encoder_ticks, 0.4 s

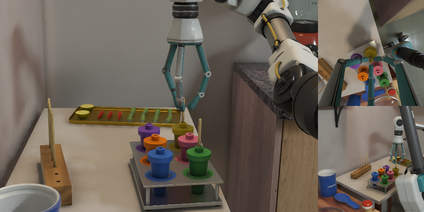R joints 48 114 -3 123 -54 100 88, 348 -343 960, 0 4 -100, -53 85 3, 18, tips 0 -15 199, 14 8 200, -13 8 199. Torso joints 132. Camera 657 807 1301, -20 -94 -28, -98 21 1
2598,3348,2015,3450,1430,3182,3047,18,0,-15,199,14,8,200,-13,8,199,132

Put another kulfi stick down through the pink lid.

2512,3404,2100,3386,1477,3181,3002,18,0,-16,199,13,7,199,-14,8,199,132
